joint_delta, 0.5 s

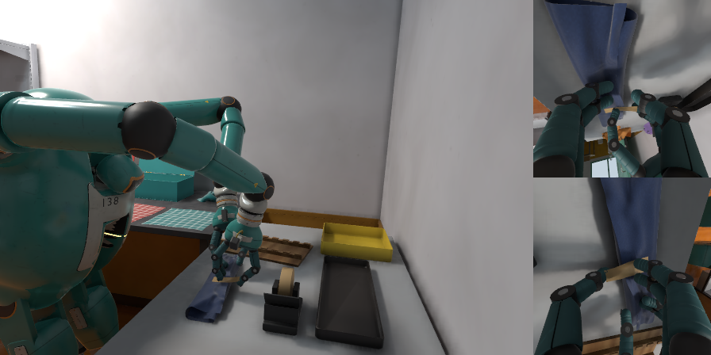R joints 100 28 -102 74 116 -70 -121, 450 -24 39, -25 2 -97, -97 4 25, 32, tips 0 -25 145, 12 24 147, -12 24 146. L joints 105 53 -119 116 -125 20 108, 430 54 44, 23 -47 -86, 97 6 23, 24, tips 0 21 146, 12 -20 147, -12 -20 147. Torso joints 476. Base. Camera 640 -789 420, -15 98 -17, 99 15 5

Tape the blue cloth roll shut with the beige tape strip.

R497493498490497498499501t500500500i500500500m500500500 Lt500500500i500500500m500500500 B500500500
